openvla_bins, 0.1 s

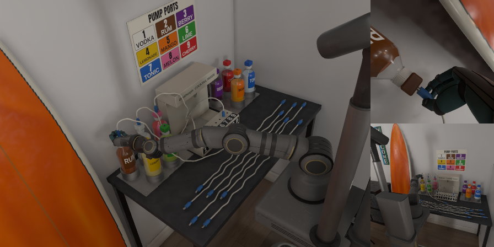R -277 41 1324, -32 -47 83, -95 22 -24, 8, tips 12 29 104, 20 51 105, 5 48 105. Base. Camera 1072, -11 -78 -62

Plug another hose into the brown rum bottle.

129 130 130 127 125 133 0 128 128 128 128 128 128 128 128 128 128 128 128
